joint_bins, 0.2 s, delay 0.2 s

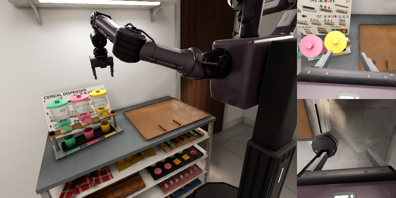R joints 7 144 -7 102 -78 52 97, 361 -468 1210, 0 0 -100, 7 -100 0, 110. L joints 165 70 -147 80 -84 19 -92, 505 534 1193, 42 -4 -91, -9 -100 0, 80. Torso joints 745. Base. Camera -354 678 1355, 84 -40 -36, -45 -89 -8

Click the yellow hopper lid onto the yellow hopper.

done
